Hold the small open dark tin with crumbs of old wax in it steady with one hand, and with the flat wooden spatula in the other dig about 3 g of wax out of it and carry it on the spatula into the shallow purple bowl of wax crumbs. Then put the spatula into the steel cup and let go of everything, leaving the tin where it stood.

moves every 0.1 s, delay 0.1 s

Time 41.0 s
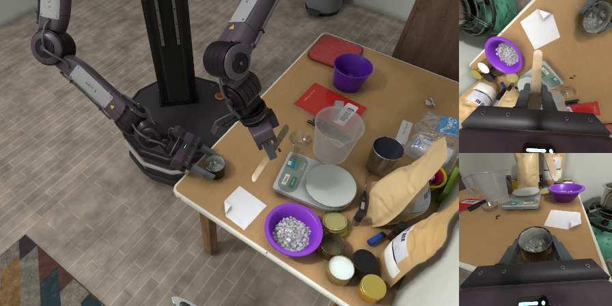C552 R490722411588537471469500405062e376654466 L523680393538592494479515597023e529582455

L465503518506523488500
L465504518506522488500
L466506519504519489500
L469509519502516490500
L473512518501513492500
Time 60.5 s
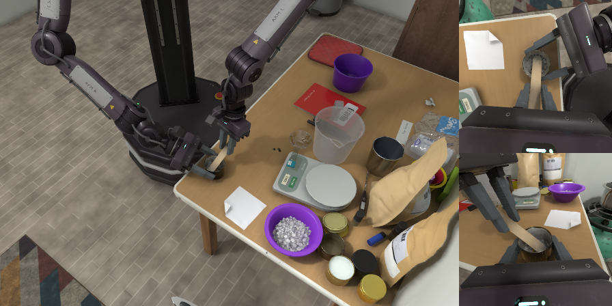C552 R490722411588538471469500405062e376654466 L496713420485597482432503573023e552599468

L504502505489501512500
L503502504488500512500
L502502504488500513500e519514531
L503501504489500512500e516516531
L505498504490500510500
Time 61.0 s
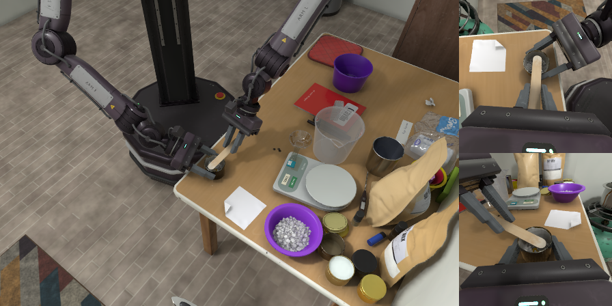C552 R490722411588537471469500405061e376654466 L498714422463585462431503573022e566605486

L505495505493500507500
L504493506496500504500
L503493505498500502500
L502496503
L500498501
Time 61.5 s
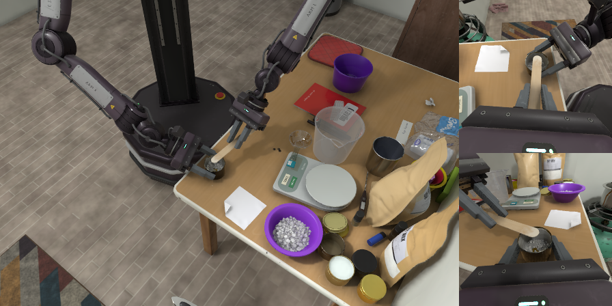C552 R490722411588537471469500405061e376654466 L501712425455577454431503572022e571607496

hold
hold
L500496498503503496500
L502492496506506491500
L503488494510510486500
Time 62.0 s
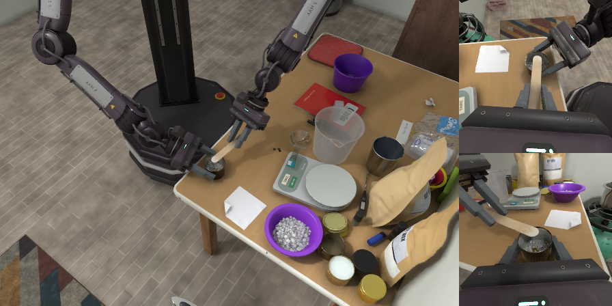C552 R490722411588538471469500405061e376654466 L501711424457580458433503574022e571606496

L504486493513513482500
L504485491514513480500
L502485490513513479500e467477451
L500484490511513478500
L498485490510514477500
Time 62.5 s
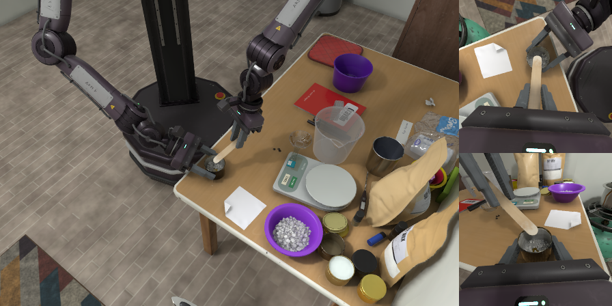C552 R490722411588537471469500405061e376654466 L503703419482597486455504589022e561596477

L495487491509514477500
L494488491508514477500
L492489492507513477500
L491491493506513477500
L489493494505514477500
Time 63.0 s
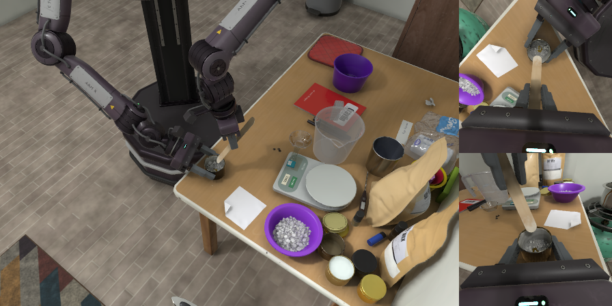C552 R490722411588537471469500405061e376654466 L501697414523597501481503598022e534589456

L489495496503513478500e431502486
L491501497501510483500
L495509498501507489500
L499517500501503495500
L500520500
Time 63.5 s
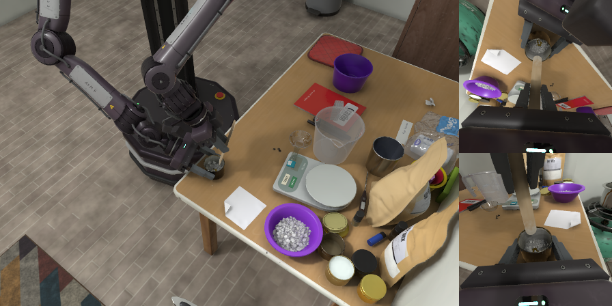C552 R490722411588537471469500405061e376654466 L496699412552585499501501600022e503592449

L501517501
L500513502499501503500
L498510501499501510500
L498508501499500517500
L500508501499499523500
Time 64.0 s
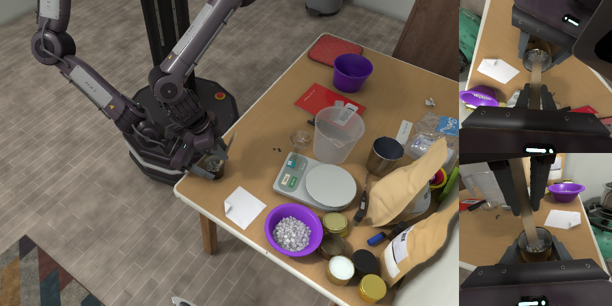C552 R490722411588537471469500405062e376654466 L496707412544590498501502600023e505597449

L501511502499500525500
L502513501499501526500
L502514501499500525500
L500513501499500521500
L499508501499500515500
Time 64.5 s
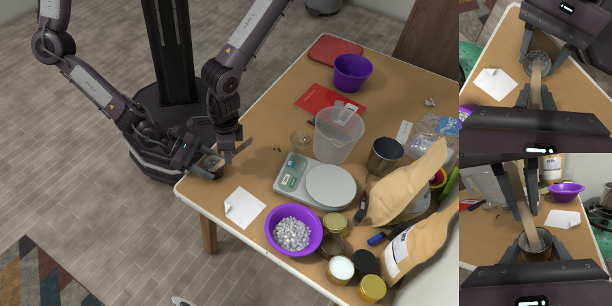C552 R490722411588537471469500405062e376654466 L498712411501600496499504600023e534595456

L499503502500500510500
L500501501500500507500
L501500501499500509500
L503499501499500513500
L505499501500500515500
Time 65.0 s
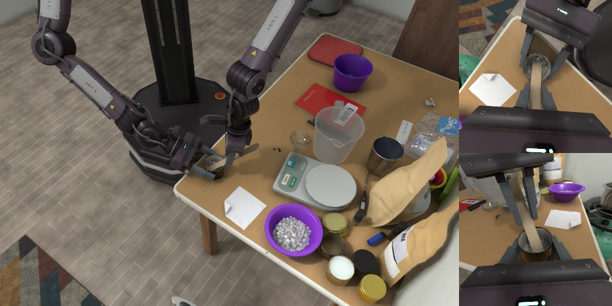C552 R490722411588537471469500405062e376654466 L498714412481598495499505600022e545598462

L506500501500500516500
L505501501499500517500
L504501501499500517500
L504502501499500517500
L504501501499499516500
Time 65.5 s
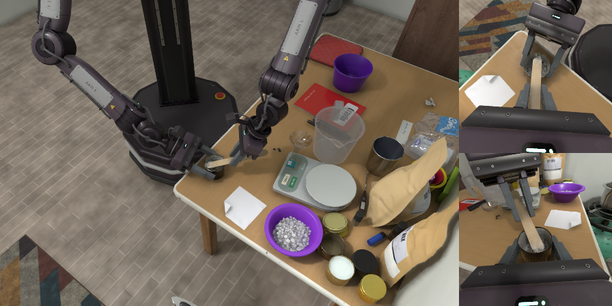C552 R490722411588537471469500405062e376654466 L501714412451587494497505600022e555603471

L505497501499499513500
L506493501499500510500
L506492501499500506500
L504494501500500502500
L502495500
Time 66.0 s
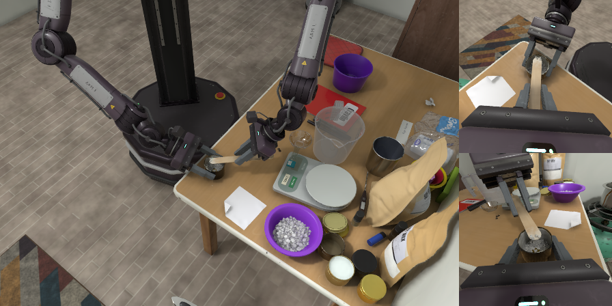C552 R490722411588537471469500405061e376654466 L504712412435576492495506600022e559607477

hold
hold
hold
hold
hold
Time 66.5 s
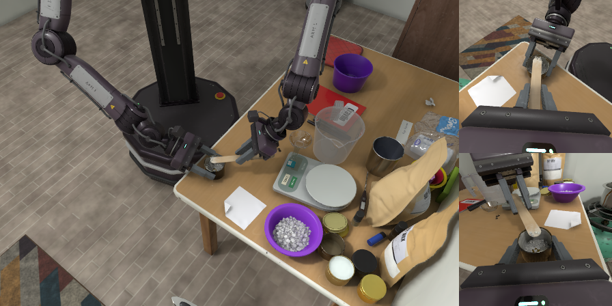C552 R490722411588537471469500405061e376654466 L504712412435576492495506600022e559607477

L500496500
L502491499499499501500
L504484498497499501500
L505479496497498501500e507488506
L509478493497496501500
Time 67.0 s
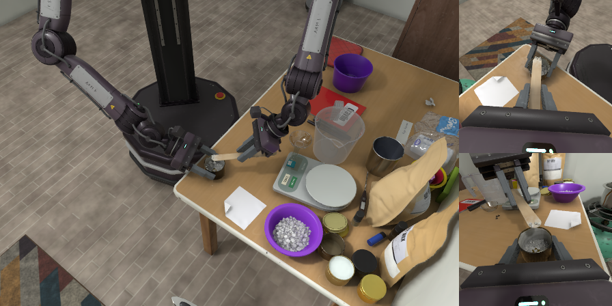C552 R490722411588537471469500405061e376654466 L506707411435575490494509599022e561605479

L512481491497493501500
L516487487498488501500
L522492483499483501500
L525496480499480501500
L527498479499479500500
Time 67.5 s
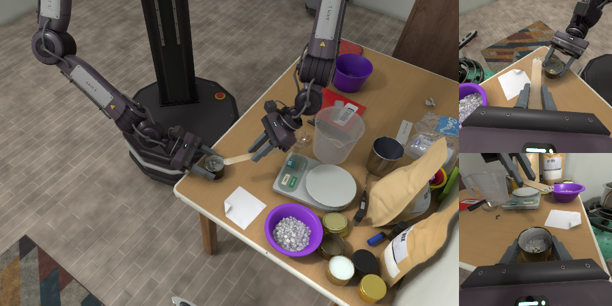C552 R490722411588537471469500405061e376654466 L516700403438573472472512595022e566602485

L528498479499478500500
L528498479499478500500
L528499480500478500500
L528499479500478500500
L528500480500478500500
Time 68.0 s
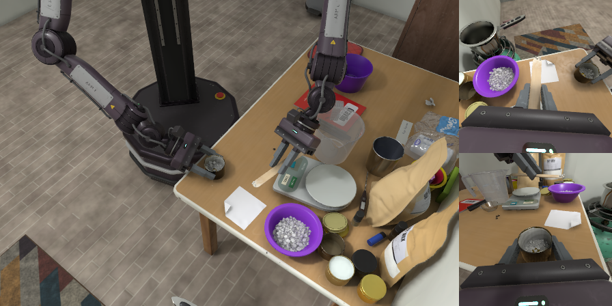C552 R490722411588537471469500405061e376654466 L532699391454573449435512575022e569605491

L528500480500480499500e497503494
L526504480503483497500
L522509479506487495500
L518513481508492493500
L514512484509496490500
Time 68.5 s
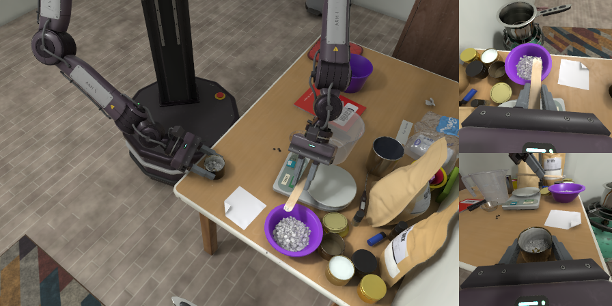C552 R490722411588537471469500405061e376654466 L545702381474576441416512552022e566607486

L508507488509500485500
L502502492508503481500
L499498495508505479500
L498496497508506479500
L498495497508506479500
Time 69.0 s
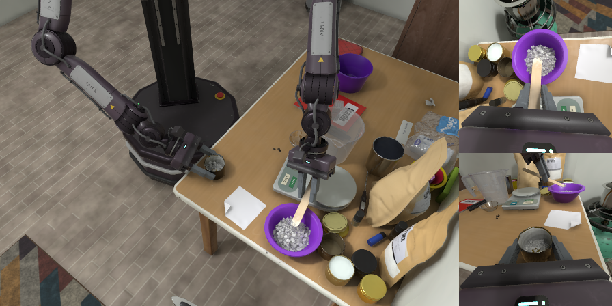C552 R490722411588537471469500405061e376654466 L549706374501590456424529558022e555606472

L498496497507506480500e470494476
L498496498505505485500
L498496499503503491500
L499498500501501496500
hold
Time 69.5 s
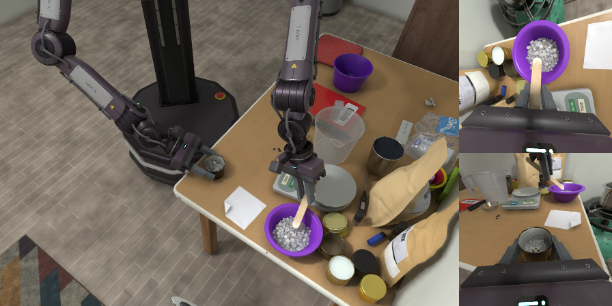C552 R490722411588537471469500405061e376654466 L548704372523590464439542567022e543602462

L500499501500500500500
hold
L499498501501501500500
L499490501502504500500
L498481502504508499500
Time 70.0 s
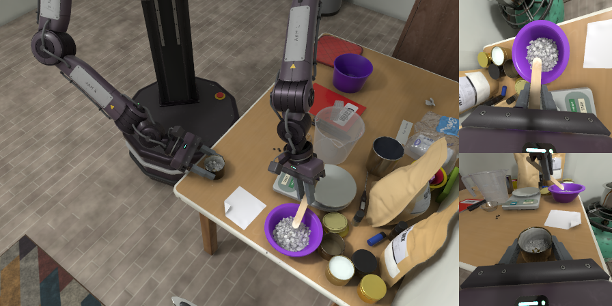C552 R490722411588537471469500405061e375654466 L548704372523591465440542569022e543602461

L491474507507514498500
L482472512510520496500
L475475517511522494500
L469480521511523494500e493478496
L466481523511524493500e491477496
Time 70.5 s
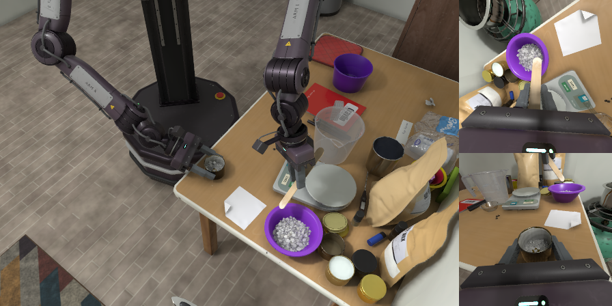C552 R490722411588537471469500405061e375654466 L540691378519594473470532590022e544592461

L466482523511524492500e487480494
L466488523509523491500
L464494524507523490500e489497494
L462499524505523489500e491507494
L461503523504523488500e484506491
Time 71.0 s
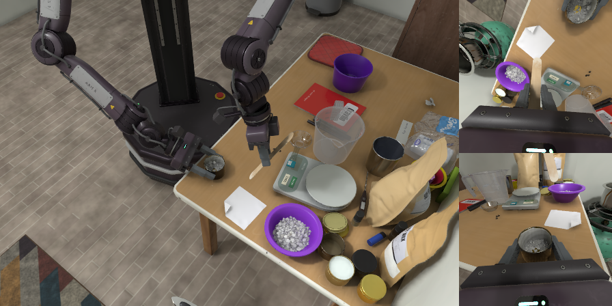C552 R490722411588537471469500405061e376654466 L520684391524595479518517597022e540582460

L461504522503523488500
L462506523502522489500
L466508523500519490500
L471512521499515492500
L478516517499511495500
